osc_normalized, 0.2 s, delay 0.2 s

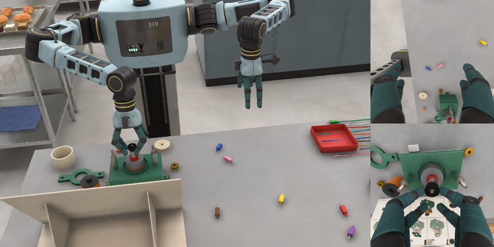R 538 -60 158, 18 -1 -98, 4 100 0, 24, tips 19 -20 131, 19 20 131, -19 17 130, -19 -17 130. L 409 331 236, 0 0 -100, 100 0 0, 112, tips 19 66 131, 19 -66 131, -19 -66 131, -19 66 131. Base. Camera 1477 75 885, -82 3 -57, 8 99 -6

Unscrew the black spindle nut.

[0.001, 0.017, -0.002, -0.001, 0.001, 0.226, 0.88, 0.000, 0.068, -0.027, 0.000, -0.104, -0.040, 0.000, -0.090, -0.040, 0.000, 0.087, -0.040, 0.000, 0.000, 0.000, 0.000, 0.000, 0.000, -1.00, 0.000, 0.000, 0.000, 0.000, 0.000, 0.000, 0.000, 0.000, 0.000, 0.000, 0.000, 0.000, 0.000, 0.000, 0.000]
